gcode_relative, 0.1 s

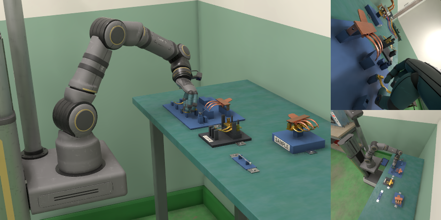R 424 27 819, -22 -23 -95, 0 -97 24, 4, tips 15 27 91, 15 52 92, 5 37 62. Base. Camera -163 -1524 1399, 30 90 -32, 94 -33 -5

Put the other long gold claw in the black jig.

G91 G1 X0.2 Y0.4 Z-0.8 A0.4 B-3.2 C0.0 S4.4
